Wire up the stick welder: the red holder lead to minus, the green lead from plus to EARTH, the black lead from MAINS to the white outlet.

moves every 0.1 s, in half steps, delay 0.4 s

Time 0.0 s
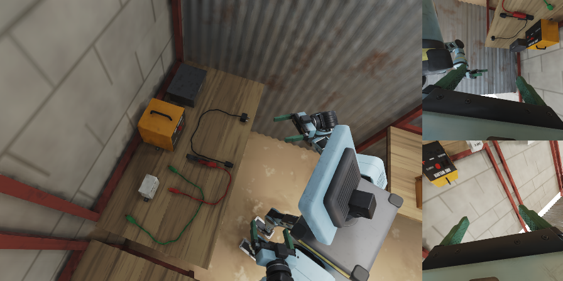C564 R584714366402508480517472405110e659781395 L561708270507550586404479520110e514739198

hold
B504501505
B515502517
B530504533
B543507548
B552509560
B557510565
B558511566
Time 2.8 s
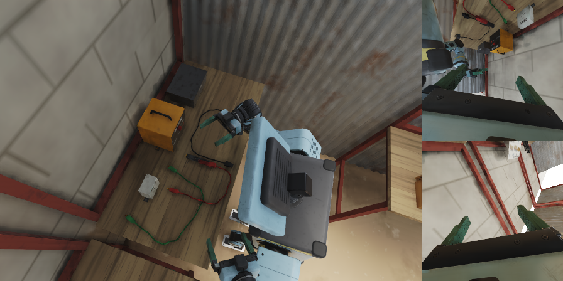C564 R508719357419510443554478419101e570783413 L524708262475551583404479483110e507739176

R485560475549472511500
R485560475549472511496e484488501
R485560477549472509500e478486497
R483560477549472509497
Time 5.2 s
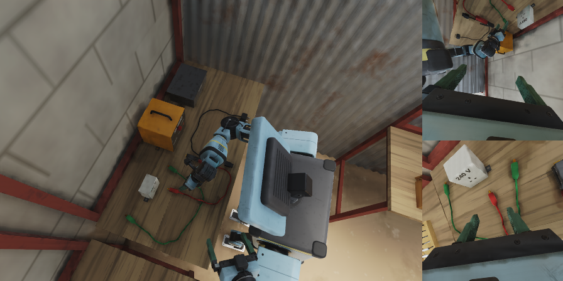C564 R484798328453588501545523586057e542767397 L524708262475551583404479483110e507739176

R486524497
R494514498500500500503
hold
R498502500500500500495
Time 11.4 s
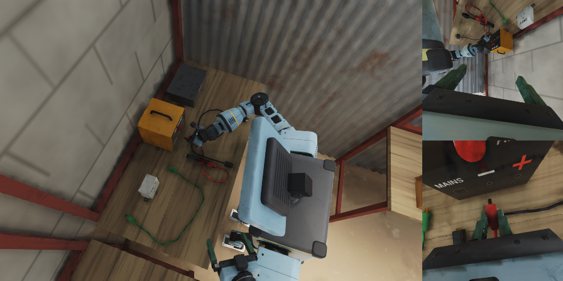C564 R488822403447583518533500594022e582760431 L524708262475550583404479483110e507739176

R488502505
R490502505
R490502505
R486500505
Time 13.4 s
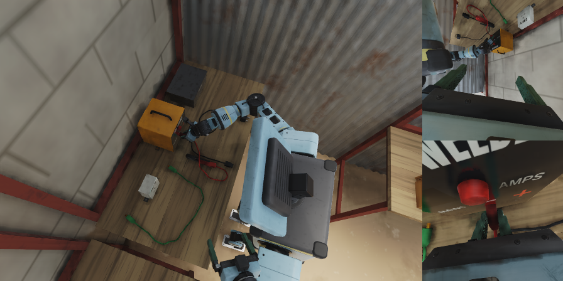C564 R478819409448583518533500594022e576759429 L525708261475550583404479483110e507739176

R504500500500500500500
R504500498
R504500498
hold
hold
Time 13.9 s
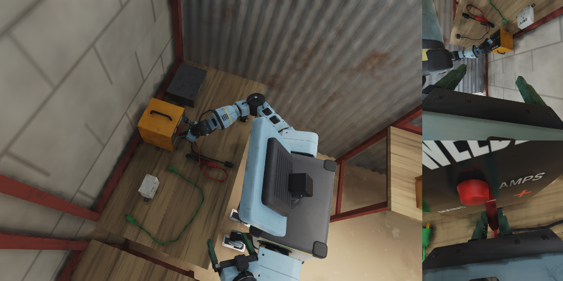C564 R478819409448583518533500595022e576759429 L524708261475550583404479483110e507739176

R502500498500500500521
R500500500
R502498500
R504494498
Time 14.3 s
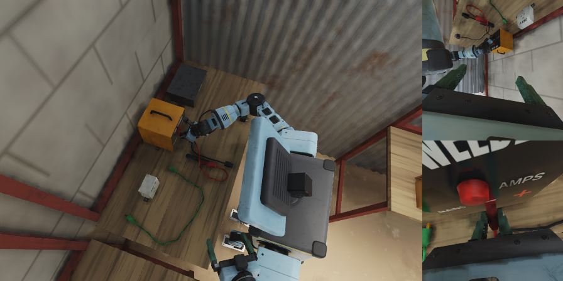C564 R478819409448583518533500595022e577759429 L524708262475550583404479483110e507739176

R511478487500502500500
R515462473500504500503
R509460445500506500500
R502474420500510500500
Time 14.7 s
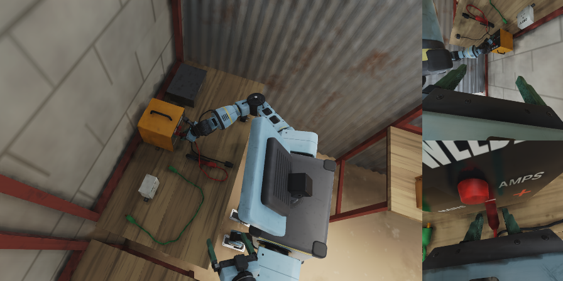C564 R479819409448583518533500595043e577759429 L524708261475550583404479483110e507739176

R493488406500514500500
R487498405498514500504
R487502405498512500500
R489504406500512500500
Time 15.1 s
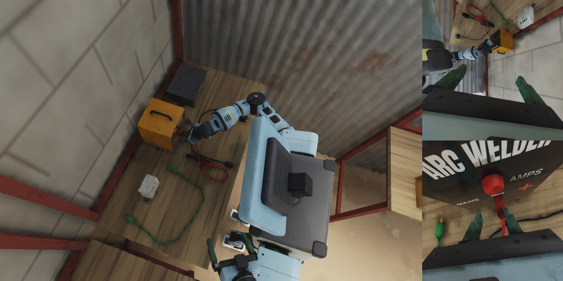C564 R481812400448583520536500593046e576757429 L524708262475550583404479483110e507739176

R487504405500514500500
R485504405500512500504
R483506409500512500500
R484512419500510500500
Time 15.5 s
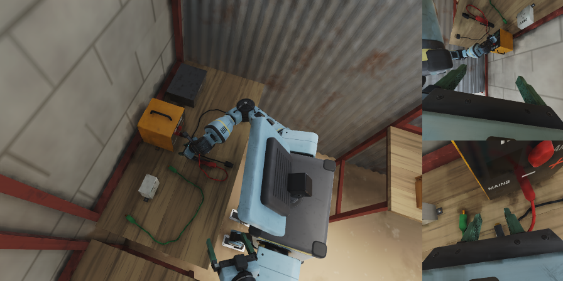C564 R479811379450583525545500589050e563761421 L524708262475551583404479483110e507739176

R485518447500506500500
R487520475500504500500
R489514491
R494508496500500500504
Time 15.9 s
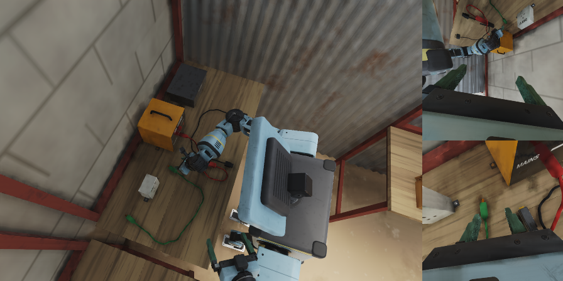C564 R475812359453583530553500584054e549765407 L524708261475551583404479483110e507739176

R498504498
R500502498500500500497
hold
hold
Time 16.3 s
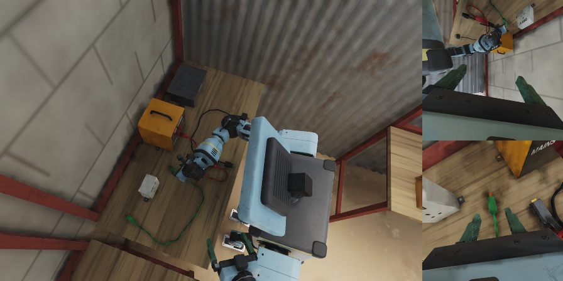C564 R473815354454583531556500583056e543768399 L524708262475551583404479483110e507739176

hold
hold
hold
R488522509500502500490
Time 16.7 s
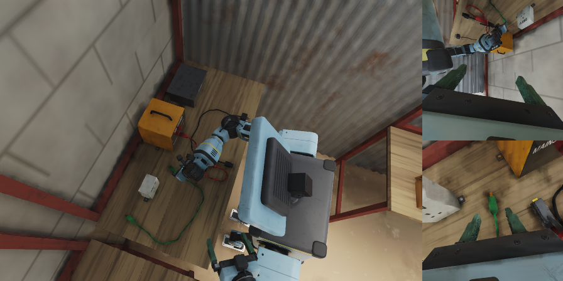C564 R472816354454583531556500583055e543768398 L524708262475550583404479483110e507739176

R477542517500506500487
R475546517
R477538515500502502500
R481536513
R485532511
R490518507
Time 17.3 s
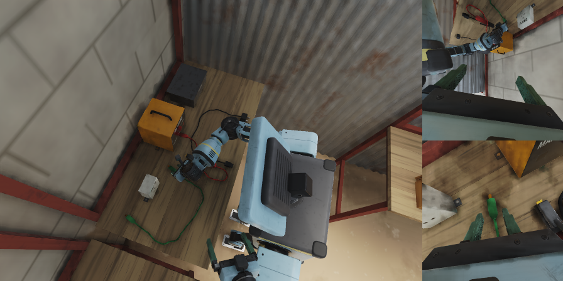C564 R470820355455583532558500582042e543769397 L524708262475551583404479483110e507739176

R496506502500500500503
R500500500
R502498500498500500460
R500500502500500500460
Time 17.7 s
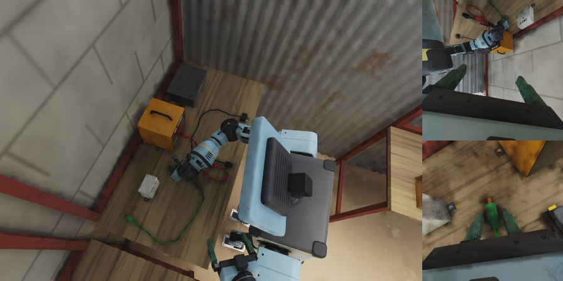C564 R465829359454583533558500581042e543772395 L524708262475551583404479483110e507739176

R500500500500500500460
hold
R500500500
hold
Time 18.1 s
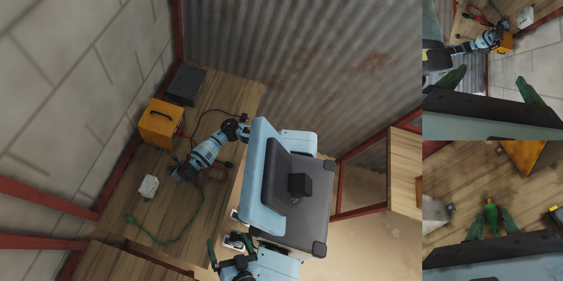C564 R465829359454583532558501581032e543772396 L524708261475550583404479483110e507739176

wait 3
L474526505496506504496
L446552511491512511492
L429570516485520519500
L429578518479524525487
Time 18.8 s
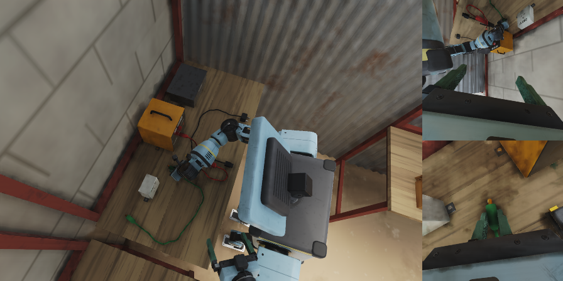C564 R465829359454583532558500581022e543772396 L524708262475550583404479483110e507739176

L431580518476530529500e507570518
L433576516472534534494e516548503
L433574514470534536500e520528491
L433574514472534536496e512522497
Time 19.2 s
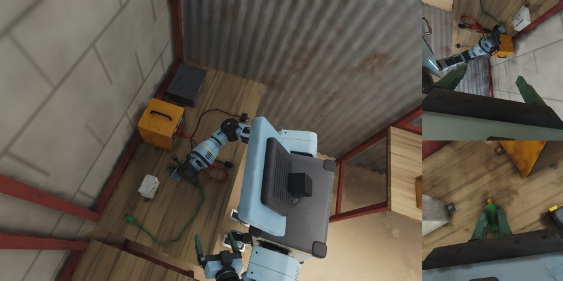C564 R465829359454583533558500581022e544772396 L515718264478554582405471494110e503752182

L433574514472534534500e510514495
L431574514472534534496e506504494
L429570512472534536500e500506504
L429574512472534536496
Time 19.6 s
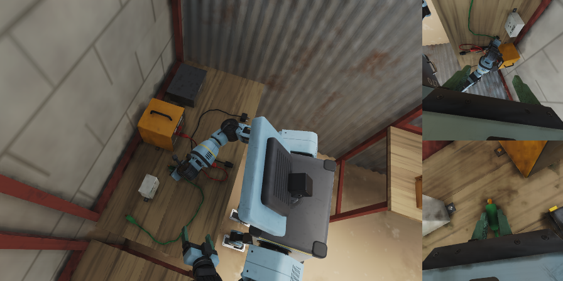C564 R465829359454583533558500581022e544772396 L499737268484566574418449528089e505764185

L429572512472536536500
L429572512472536534496
L429570512472534536500
L429570512472534536496
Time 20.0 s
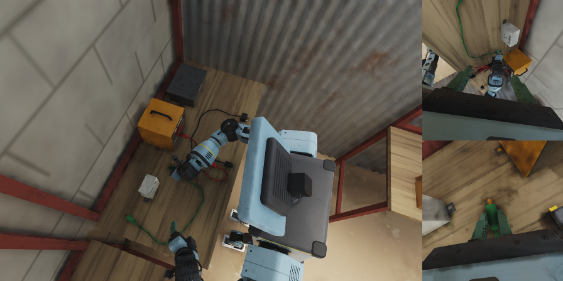C564 R465829359454583533558500581022e543772396 L484753270485576563444441558081e507767185

L427570512470534536500
L425570512470534536495
L427568514472534536500
L427568512472536536496
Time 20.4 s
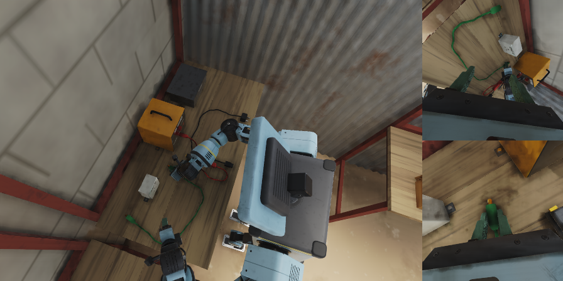C564 R465829359454583533558500581022e543772396 L471766273481582553473443578077e505770189

L425568512472536536500
L425568512472534536496
L423568514474532533500
L421570516478530529496
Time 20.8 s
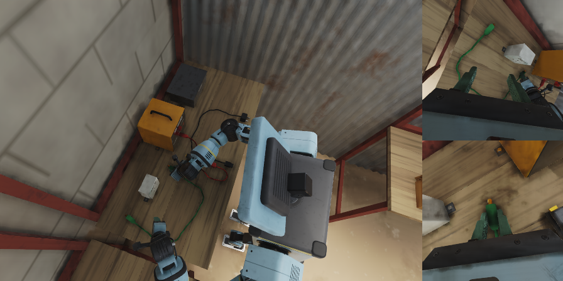C564 R465829359454583533558500581022e543772396 L454784276471587540513462591064e503772194

L423572516483522523500
L427570516487516519500e492520540
L445554515491510513500
L465536512494506508500
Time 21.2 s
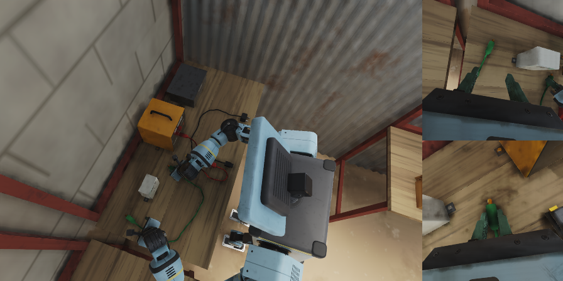C564 R465829359454583533558500581022e543772396 L438799279459585533543486589056e501774199

L480518507
L490510503500500502503
L494504500
hold
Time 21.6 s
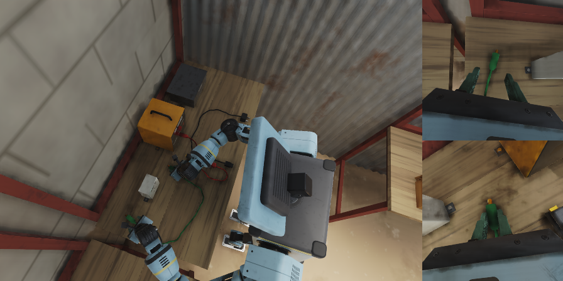C564 R465829359454583533558500581022e543772396 L425813283454584530553499585056e499778207

L498500500500500500496
hold
hold
hold
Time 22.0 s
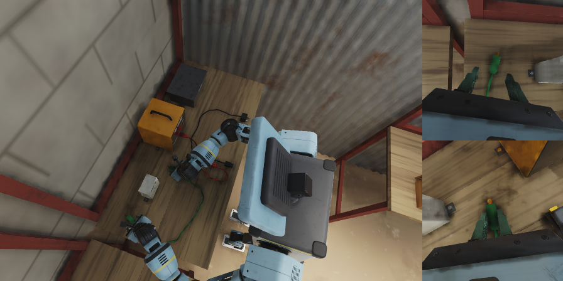C564 R465829359454583532558500581022e543772396 L423815284453583530554500584059e499779209

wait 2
L491520513500504500490
L479542523500508500487
L477548525500508500500e492502530
L479540519500506500500e489494523
L481536515e491496522
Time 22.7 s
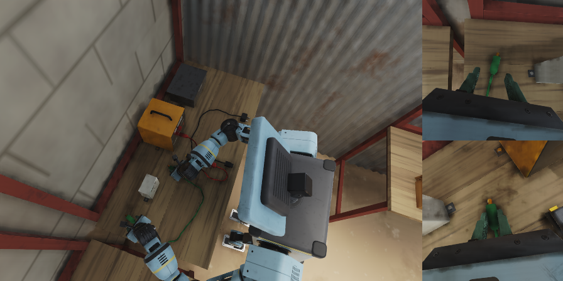C564 R465829359454583532558500581022e543772396 L423815284453583530554500584055e498779209

L483532513e491498521
L490518507e495496512
L496506502500500500503
L500500500
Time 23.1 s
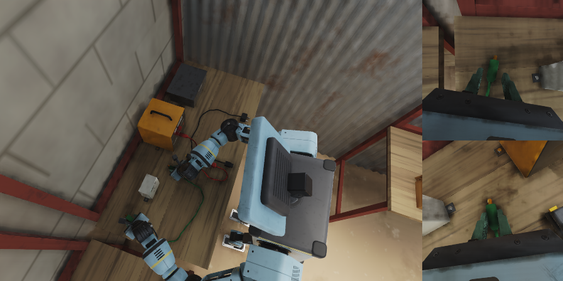C564 R465829359454583533558500581022e543772396 L419823288455583532558500581042e497779215

L502502500500500500460
L500500500500500500460
L500500500500500500460
hold
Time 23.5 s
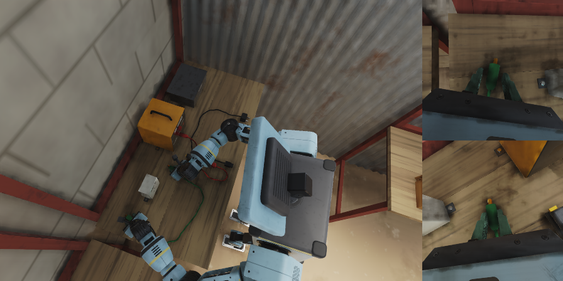C564 R465829359454583533558500581022e543772396 L416829290455583533559500581045e495778218

hold
hold
hold
hold
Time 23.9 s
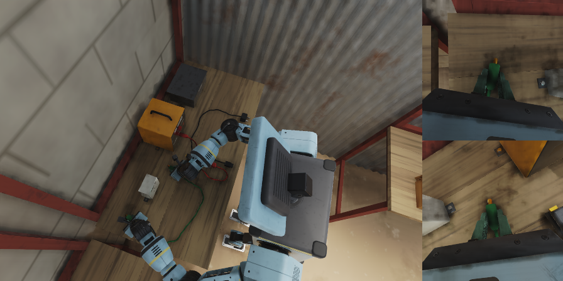C564 R465829359454583533558500581022e543772396 L416829290455583533559500581022e495778218

R502468500 L506470498
R504434500 L514440495
R506406500 L528418493
R512400501 L544418490
R514394501 L551414485
R514394501e493458512 L555416485
R514394501e491454511 L559418485
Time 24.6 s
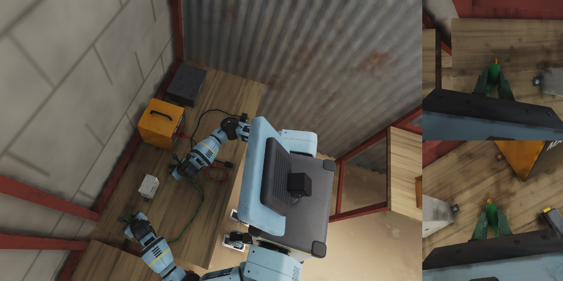C564 R465822359454583532558501581022e543769397 L417822290455583533559500581022e495776215

R516394501e491430513 L559418485
R516394501e491420513 L559418483
R514394501e495412510 L559418483
R514398501e498406508 L559422485
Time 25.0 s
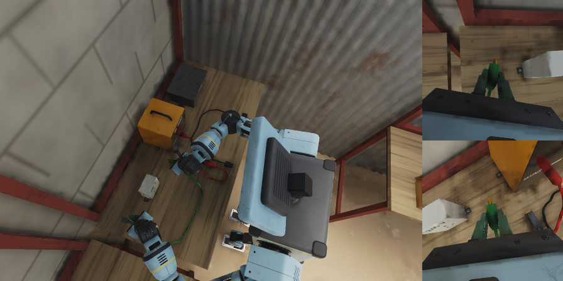C564 R468800359454583532558501581022e541759401 L428804287455583533559500581022e496771206

R514390499e504392506 L559414485
R516396501e510396501 L561418485
R516400501e516402497 L559420485
R512412501e518418495 L559416485
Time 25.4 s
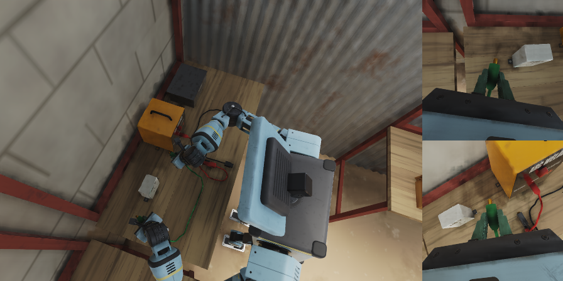C564 R471779359454583532558501581022e540743404 L439789284455583533559500581022e496765198

R508436500e516434493 L559418485
R504466500e510460495 L557420485
L555422485502500500500e494448494
L549432487e499440488
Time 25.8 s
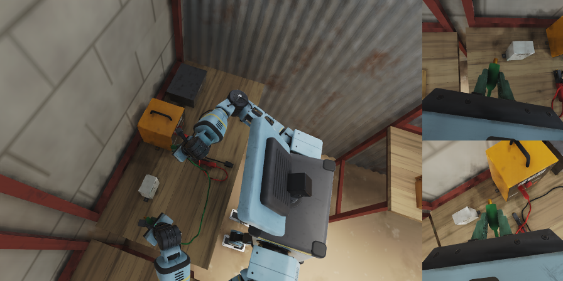C564 R474754359454583533558501581022e542720405 L453769280454583533559500581022e496757195

L538446490500500498500e501442488
L520470495e502466492
L506490500
hold
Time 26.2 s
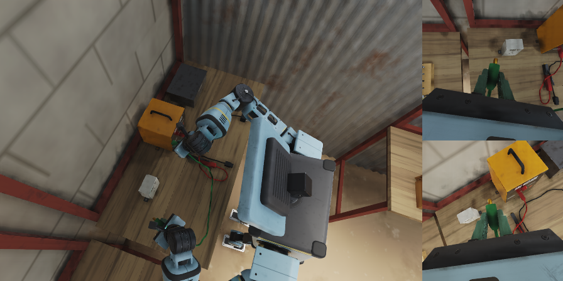C564 R475745359454583532558500581022e544711404 L466752276454583533559500581022e494748194

hold
hold
B500498498
B501494494
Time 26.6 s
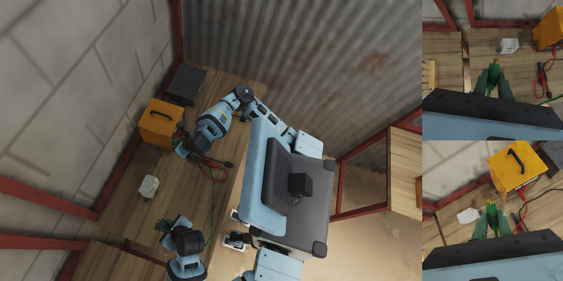C564 R476745359454583532558501581022e545711404 L471745275455583533559500581022e495741192

B503490489
B504485484
B505481479
B505477475
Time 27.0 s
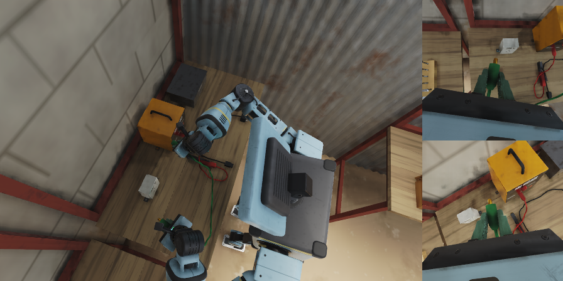C564 R476745360454583533559501581022e545711404 L471745275455583533559500581022e495741192

B506474471
B506471468
B507468465
B508465463
